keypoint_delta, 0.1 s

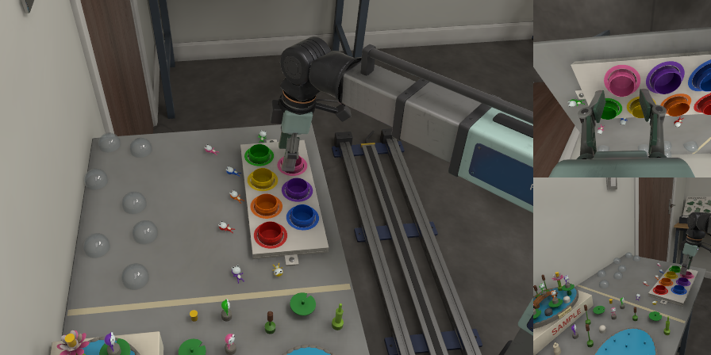R 40 813 858, -13 99 -1, 7 0 -100, 56. Base. Camera 861, 0 72 70, 100 0 0

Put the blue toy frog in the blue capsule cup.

R433489497524502478504502526 B500500500
